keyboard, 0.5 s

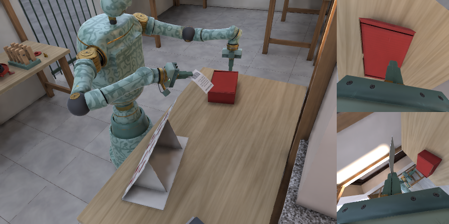R 32 619 984, 91 26 33, -34 92 20, 0. L 295 833 1352, -7 98 -20, 96 1 -29, 0. Base. Camera 978, -7 64 76, 99 10 0

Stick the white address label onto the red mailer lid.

R> d65 f33 w116 q6 l2 x1 L> d7 w4
